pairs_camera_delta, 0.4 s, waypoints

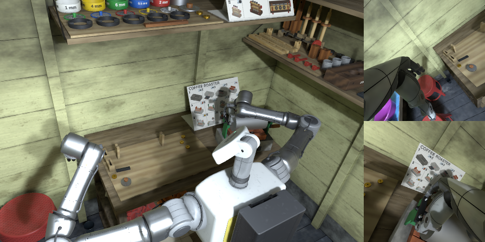R 271 -13 1757, -11 82 56, -23 -57 79, 49, tips 11 7 134, 16 96 135, 7 49 67, -11 46 60. L -423 189 1211, -7 82 57, 49 53 -69, 104, tips 9 10 133, 25 -112 135, 7 -113 135, -11 -113 131. Base. Camera 1202, 7 -81 -58

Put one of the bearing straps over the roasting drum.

R: position x=+0 y=+6 z=+4 rotation rx=-0.1 ry=+0.1 rz=-0.2 grip=-15 thumb thumb_x=-1 thumb_y=+12 thumb_z=+0 index index_x=+1 index_y=-12 index_z=+0 middle middle_x=+0 middle_y=-1 middle_z=+1 ring ring_x=+0 ring_y=-1 ring_z=+1 | L: position x=-1 y=+1 z=+0 rotation rx=+0.0 ry=+0.0 rz=+0.0 | base forward=-1 left=+0 turn_left=+0.0
